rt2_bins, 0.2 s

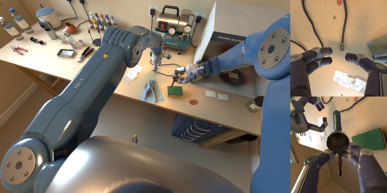R 611 2 142, 13 66 -74, -10 -73 -67, 1, tips 0 -8 145, 12 10 145, -12 10 146. L 732 135 62, 19 -3 -98, -98 -1 -19, 26, tips 0 22 129, 12 -21 131, -12 -21 130. Camera 142 22 676, 48 16 -86, 32 -95 -1

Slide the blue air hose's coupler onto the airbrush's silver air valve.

0 128 128 128 128 128 128 255 128 128 128 128 128 128 128 128 128 128 128 119 128 127 128 215 128 125 128 128 130 127 128 130 128
